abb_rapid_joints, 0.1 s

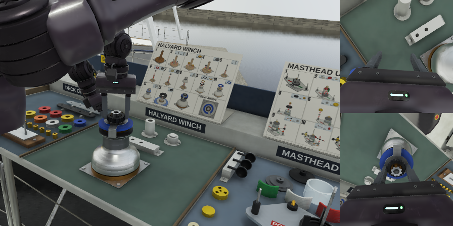R joints 115 24 -113 109 -70 16 136, 433 -68 187, 0 0 -100, -61 79 0, 52. L joints 100 33 -123 96 -38 -6 -66, 571 96 83, 34 -25 -91, -60 -80 0, 80. Torso joints 805. Base. Camera -148 -561 501, 82 44 -37, 50 -86 8
T_ROB_R: MoveAbsJ [114.5,23.8,-113.4,109.4,-70.2,16.3,136.3], vmax, fine, tool0;
T_ROB_R: g_MoveTo 52.0;
T_ROB_L: MoveAbsJ [99.6,33.1,-123.4,95.9,-38.5,-5.9,-65.6], vmax, fine, tool0;
T_ROB_L: g_MoveTo 80.0;
Set_torso [805.5];
Set_base [0.0,0.0,0.0];

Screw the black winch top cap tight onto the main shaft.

T_ROB_R: MoveAbsJ [112.7,24.5,-111.3,109.3,-72.4,15.2,160.7], vmax, fine, tool0;
T_ROB_R: g_MoveTo 63.0;
T_ROB_L: MoveAbsJ [99.6,33.1,-123.4,96.1,-38.5,-5.9,-65.5], vmax, fine, tool0;
Set_base [-0.1,0.0,0.0];
